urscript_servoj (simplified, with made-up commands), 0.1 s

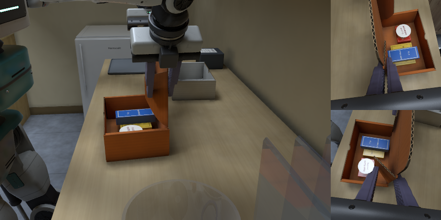R joints 109 43 -111 83 -46 69 -68, 510 -138 164, -8 52 -85, 99 14 0, 35. L joints 91 39 -84 97 -75 68 -26, 496 45 165, 7 -52 -85, -99 -14 0, 6. Torso joints 369. Base. Camera 503 -768 401, 3 91 -41, 100 -3 0
right: servoj([1.8960, 0.7449, -1.9433, 1.4522, -0.8011, 1.2127, -1.1901])
right: rq_move(186)
left: servoj([1.5887, 0.6836, -1.4641, 1.6960, -1.3086, 1.1806, -0.4497])
left: rq_move(243)
set_torso([0.369])
set_base([0.000, 0.000, 0.0000])

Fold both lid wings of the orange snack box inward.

right: servoj([1.8875, 0.7227, -1.9387, 1.4277, -0.7934, 1.2097, -1.1940])
right: rq_move(242)
left: servoj([1.5888, 0.6849, -1.4649, 1.7000, -1.3111, 1.1760, -0.4448])
set_base([0.000, 0.000, -0.0004])
